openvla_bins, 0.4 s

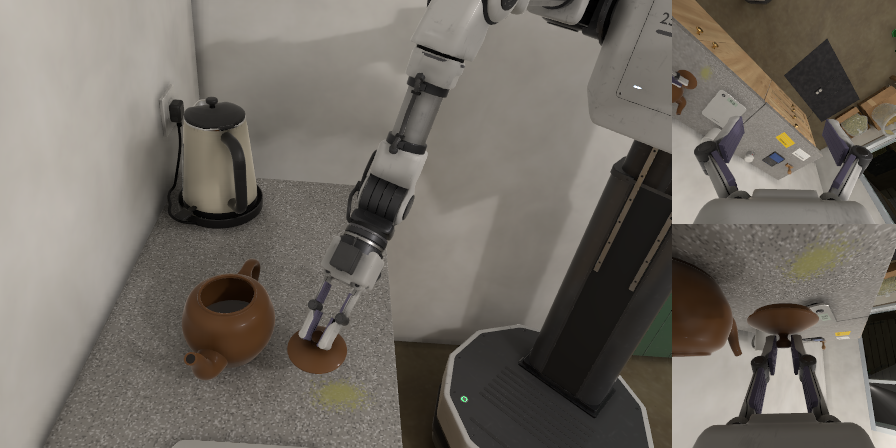R -25 153 735, -45 88 -15, 85 37 -38, 18. L 335 52 324, -7 80 60, 69 48 -55, 96. Camera 1477, 7 -80 -60

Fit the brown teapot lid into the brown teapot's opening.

80 82 105 128 128 128 29 128 128 128 128 128 128 255
